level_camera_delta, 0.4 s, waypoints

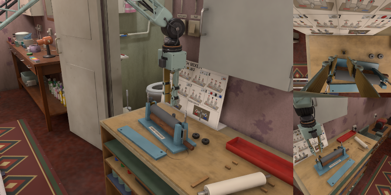R 116 456 1078, 1 100 0, 48 0 -88, 42. Base. Camera 591, 0 38 92, 100 0 0

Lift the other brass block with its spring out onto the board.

R406420496500500501500
